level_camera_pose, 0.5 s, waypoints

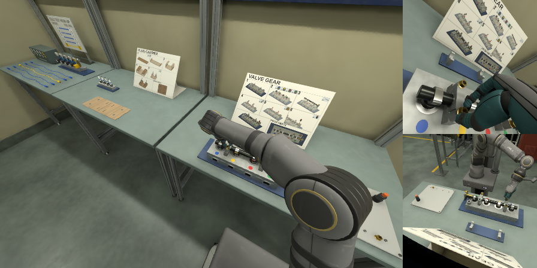R 116 488 414, 0 100 0, 86 0 51, 7, tips 13 26 105, 13 52 105, 6 38 53. Base. Camera 596, 0 71 70, 100 0 0
R529622353500600500586500551007t500500500i500500500m500500500 B500500500

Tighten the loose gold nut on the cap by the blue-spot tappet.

R529623353500600499478501598011t500497499i499503500m500499505
